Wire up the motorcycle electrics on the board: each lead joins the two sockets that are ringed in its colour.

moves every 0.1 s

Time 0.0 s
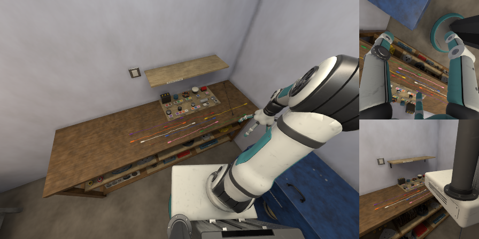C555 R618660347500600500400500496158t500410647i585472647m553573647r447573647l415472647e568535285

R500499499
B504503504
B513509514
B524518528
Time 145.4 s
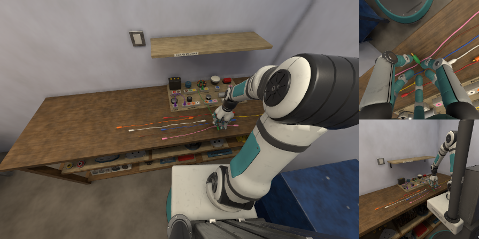C555 R566663357499600502484497599038t500463646i519494647m513518646r487518647l481494646e552532282

hold
Rl501500500
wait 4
R502505501
R504511503500502500500
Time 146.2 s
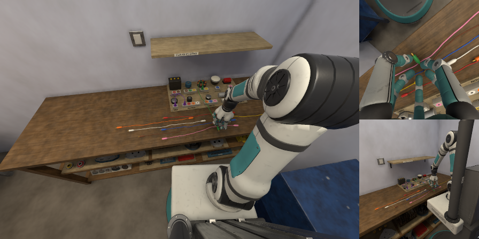C555 R566664357499600502484497599038t500463646i518494647m513518646r487518647l483494646e552532283

R505515504500503500500
R504517503500503500500
R503516502
R502514501
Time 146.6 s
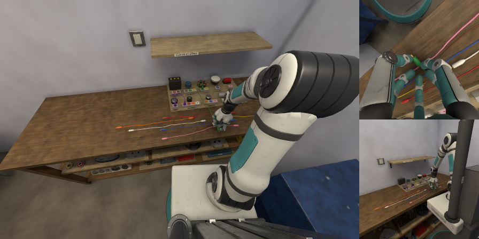C555 R568671359499600502487498599038t500463646i518494647m513518646r487518647l483494646e554534289

R501511500
R500508499
R500506499
R500505499
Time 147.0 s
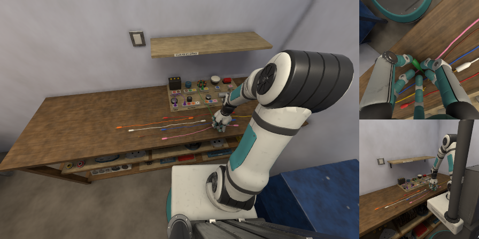C555 R568676359500600502487498599038t500463646i518494647m513518646r487518647l483494646e555535293

R501504499
R501503499
Rt500501500
R500501500
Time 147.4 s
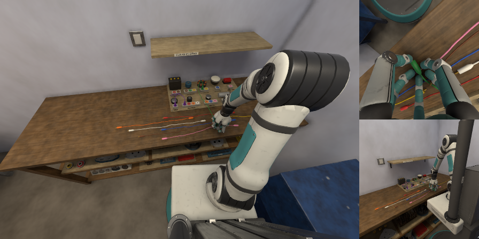C555 R568677359500600502487498599038t500463646i518494647m513518646r487518647l483494646e555536294

Rt500502500
Rt500502500
hold
Rt500499500
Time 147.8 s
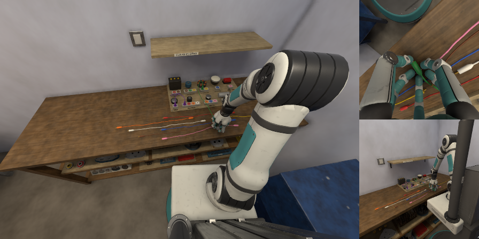C555 R568677359500600502487498599036t500466646i518494647m513518646r487518647l483494646e555536294

Rt500498500i496501500m498497500r502497500l504501500
Rt500496500
Rt500496501m498497500r502497500
Rt500496501i496501500m498497500r502497500l504501500
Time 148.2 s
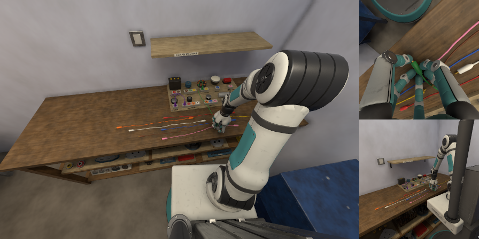C555 R568677359500600502487498599034t500463646i515495647m512515646r489515647l486495646e555536294

Rt500498501m498497500r502497500
Rt500501501i496501500m498497500r502497500l504501500
Rt500503500m498497500r502497500
Rt500506499
